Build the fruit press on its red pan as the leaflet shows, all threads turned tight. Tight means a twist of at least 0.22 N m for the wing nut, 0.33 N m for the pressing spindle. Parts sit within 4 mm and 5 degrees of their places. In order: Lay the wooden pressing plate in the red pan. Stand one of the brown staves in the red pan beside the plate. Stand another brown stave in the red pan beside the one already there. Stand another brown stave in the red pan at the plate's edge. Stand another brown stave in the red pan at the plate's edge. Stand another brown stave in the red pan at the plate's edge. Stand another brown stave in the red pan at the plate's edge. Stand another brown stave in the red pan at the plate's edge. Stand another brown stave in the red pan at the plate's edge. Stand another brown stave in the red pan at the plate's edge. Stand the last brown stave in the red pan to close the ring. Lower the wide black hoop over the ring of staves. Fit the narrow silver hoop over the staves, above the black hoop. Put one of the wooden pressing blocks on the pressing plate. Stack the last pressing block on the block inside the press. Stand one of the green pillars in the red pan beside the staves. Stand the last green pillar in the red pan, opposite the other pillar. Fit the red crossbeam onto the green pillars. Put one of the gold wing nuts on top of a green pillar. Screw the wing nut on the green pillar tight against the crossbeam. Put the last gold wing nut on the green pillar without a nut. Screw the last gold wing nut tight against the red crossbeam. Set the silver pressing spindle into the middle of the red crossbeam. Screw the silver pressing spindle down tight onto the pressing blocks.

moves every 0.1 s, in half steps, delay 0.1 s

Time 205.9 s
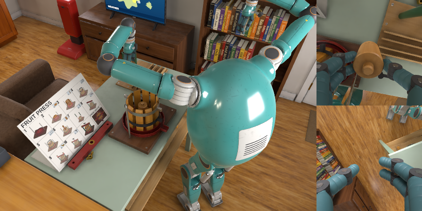C546 R624689594500600500426500432032t500475646i512524646m488525647e687651559 L466718549499600499532502595038t500528645i512473647m488473646e450666477

L607442489499538499500
L607442492500538500500e521468534
L609442491500538500500
L606444491499538499500
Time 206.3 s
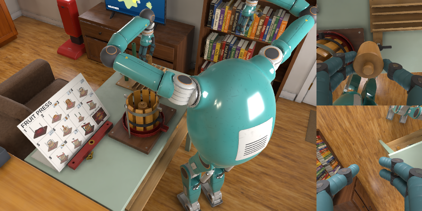C546 R624689594500600500426500432032t500475646i512524646m488525647e687651559 L490705547498600499558502582038t500528645i512473647m488473646e453660483

L607446492499538499500
L607444492499538499500
L607444489499538499500e551454551
L604448489500536500500e555442541
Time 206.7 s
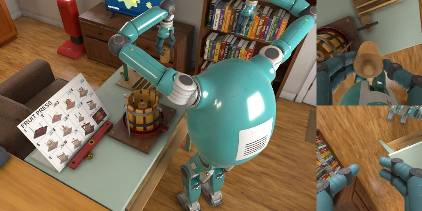C546 R624689594500600499426500432032t500475646i512524646m488525647e687651559 L514693546498600499579502561038t500528645i512473647m488473646e461654495

L583468491500528500500e547458534
L561486494499520499500e535480528
L530498498499510499500
L508500500500504500500
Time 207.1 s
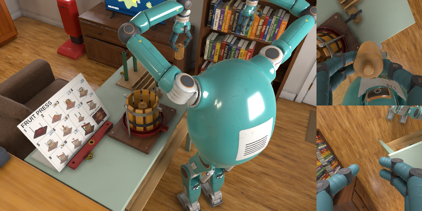C546 R624689594500600500426500432032t500475646i512524646m488525647e687651559 L530687544498600499589502545038t500528645i512473647m488473646e471645503

L500502500
hold
L500498500 B500500501
B500501507
B501503518
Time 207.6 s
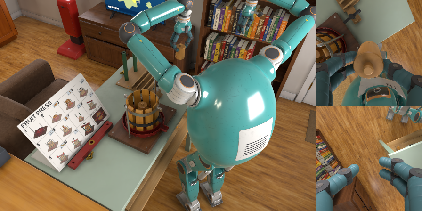C546 R624689594500600500426500432032t500475646i512524646m488525647e687651559 L531687544498600499589503545038t500528645i512473647m488473646e472644503

B503506532
B504508545
B504510555
B505511563
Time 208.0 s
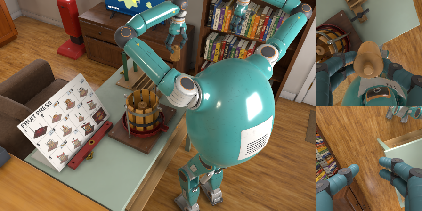C546 R610689597500600500433500426032t500475646i512524646m488525647e677650568 L522687539498600499585503552038t500528645i512473647m488473646e467644493

B505512570
B505512573
B506513575
B506513573
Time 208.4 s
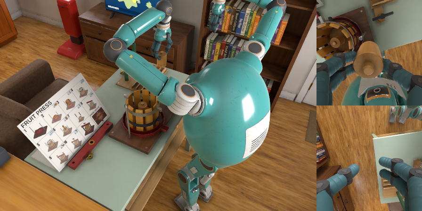C546 R579689599500600499449500414032t500475646i512524646m488525647e650650584 L504687524498600498572502569038t500528645i512473647m488473646e460644468

B505512569
B504511564
B504510556
B504508545
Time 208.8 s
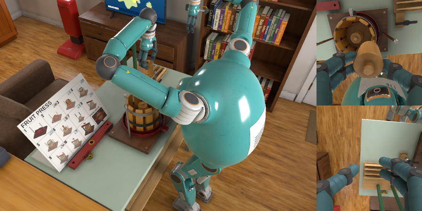C546 R546689595500600499469500405032t500475646i512524646m488525647e619650595 L489687506499600498556502583038t500528645i512473647m488473646e458645441

B503505533
B501503520
hold
hold
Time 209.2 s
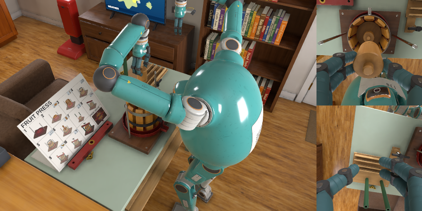C546 R530689590501600500479500402032t500475646i512524646m488525647e602650598 L483687495499600498547502588038t500528645i512473647m488473646e460645428

hold
hold
hold
hold
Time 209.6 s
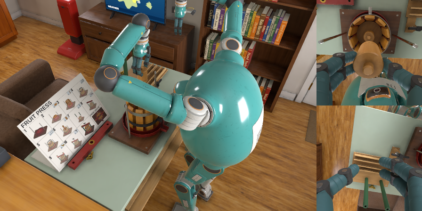C546 R531689590500600500479500402032t500475646i512524646m488525647e603650598 L484687495499600498547502588038t500528645i512473647m488473646e460644428

hold
hold
hold
L498524500
L498552498
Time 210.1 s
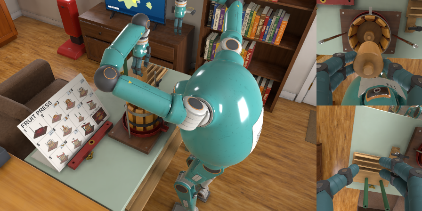C546 R530689590500600500479500402032t500475646i512524646m488525647e603650598 L484688495499600498547502588038t500528645i512473647m488473646e460644428

L495580497
L495598497
L496606499
L496598499502498500500
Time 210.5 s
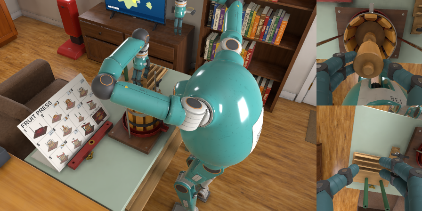C546 R530689590500600500479500402032t500475646i512524646m488525647e603651598 L483706494499600498547503588038t500528645i512473647m488473646e456653427

L496580499
L498556498e494524499
L500528500e498508500
hold
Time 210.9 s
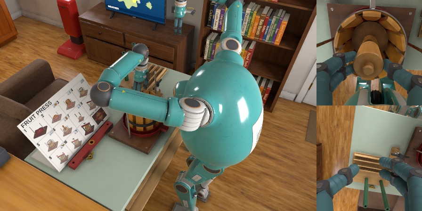C546 R530689590500600500479500402032t500475646i512524646m488525647e603651598 L482722494499600498546502589038t500528645i512473647m488473646e453662427

hold
hold
L500504500
L500510502498500498500
L500516502
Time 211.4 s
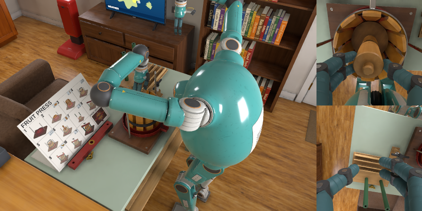C546 R530689590500600500479500402032t500475646i512524646m488525647e603651598 L482723494499600498546502589038t500528645i512473647m488473646e453662427

L500518502
L500520500
L500518500
L500512500
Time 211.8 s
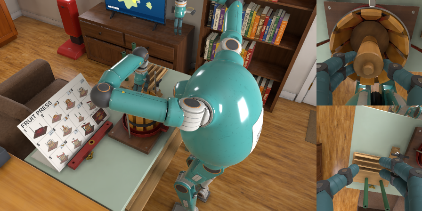C546 R530689590500600500479500402032t500475646i512524646m488525647e603651598 L482726494500600497546503589038t500528645i512473647m488473646e453664428

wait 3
L500500500t500485496i500512497m500512497
Lt500500501i500501500m500501500
L500502500t500501500i500499500m500499500
Lt500502500i500497500m500497500
Lt500503499i500496500m500496500
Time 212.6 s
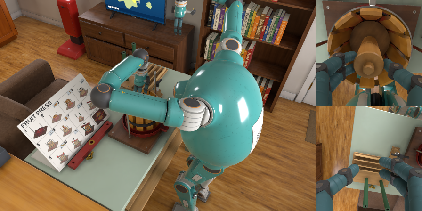C546 R530689590500600500479500402032t500475646i512524646m488525647e603651598 L482728494500600497546503589042t500530646i512471647m488471647e453665428

Lt500507500i500492500m500492500
Lt500508500i500492500m500492500
hold
Lm500498500
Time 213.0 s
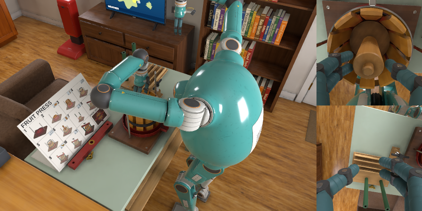C546 R530689590500600500479500402032t500475646i512524646m488525647e603651598 L482728494500600497546503589055t500536645i512464647m488464647e453666428

R490500500500492500500t500493500i500508501m500507500 L500488500i500499500
R469498500502474502500t500492500 L500466500
R445504498504454501500i500507500 L496446491500496500500
R424516498506438501500 L492434469500490500500
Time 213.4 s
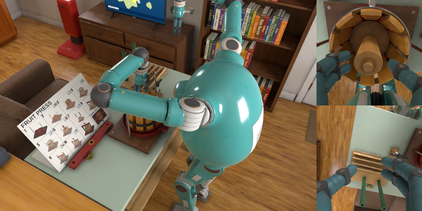C546 R527689590500600500488500401042t500470646i512529647m488529647e600650599 L482725495500600497546502589060t500539645i512462647m488462647e453664428

R410528497506428501500 L485434442500482500500
R406532497506424501500 L477442413500476500500
R408534497508422500500e418506497 L474450393500470500500e521472376
R408534497508424500500e421506492 L471454387502470500500e536474369
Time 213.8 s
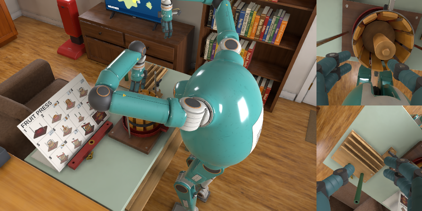C546 R509694589499600504539504408047t500467646i512532647m488531647e582651600 L479711483500600498535502594060t500539645i512462647m488462647e455657414

R408534497510424500500 L463454389500470500500e545480373
R408536497510424498500 L453454393500470500500e553490382
R406536497509422496500 L442454399500470500500e557494394
R408534497509422496500 L432454407500470500500
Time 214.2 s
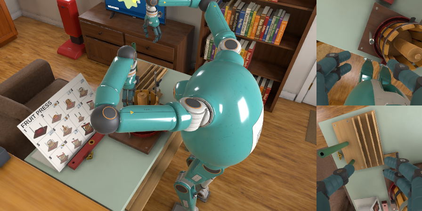C546 R489702589497600509583507444048t500467646i512532647m488531647e564653597 L471701459500600499512501599060t500539645i512462647m488462647e464653386

R410536497509424496500 L424456412500470500500
R408532499509424496500 L421454415500470500500
R410536499511424494500 L429466424500474500500
R410540499511424494500 L444484441500480500500
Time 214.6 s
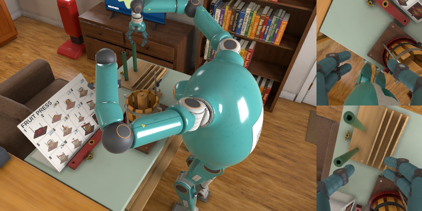C546 R468709588495599513600505499048t500467646i512532647m488531647e546659591 L455691439500600500489500599060t500539645i512462647m488462647e475653370

R420538499511434494500 L465498464498486502500
R443538499509448494500 L483502485
R467528500506464497500
R488512502
